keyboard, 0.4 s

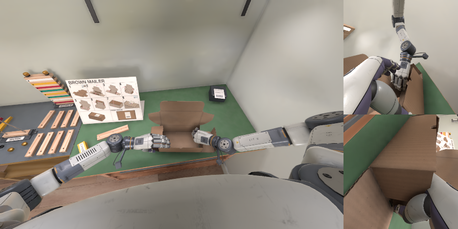R 167 684 330, 2 70 71, -100 -1 3, 0, tips 12 37 124, 21 49 125, 3 48 123, -12 48 120, -27 48 108. L -61 600 209, 70 72 4, -72 70 -3, 96, tips 14 10 123, 21 -106 124, 4 -107 126, -12 -106 121, -28 -103 103. Base. Head -9 54. Camera 704, 0 81 58, 100 0 0

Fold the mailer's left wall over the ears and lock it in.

L> a43 f13 w44 l1
